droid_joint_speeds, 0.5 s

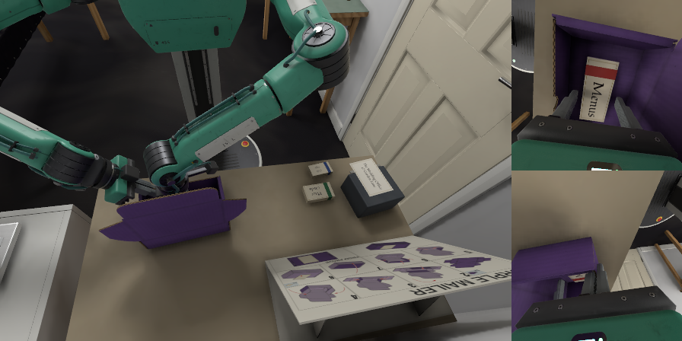R joints 84 55 -112 110 106 -39 -52, 504 -168 54, -2 58 -81, -100 -4 0, 3. L joints 88 1 -113 79 92 -67 -10, 566 -91 43, 0 0 -100, 100 3 0, 72. Torso joints 656. Base. Camera 887 5 670, -53 16 -83, 22 98 4

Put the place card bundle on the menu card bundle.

[0.00, 0.00, 0.02, 0.00, 0.00, -0.01, 0.01, 1.00, 0.25, 0.35, 0.04, 0.39, 0.10, -0.08, -0.03, 0.35, -0.005, 0.000, 0.000, 0.000]
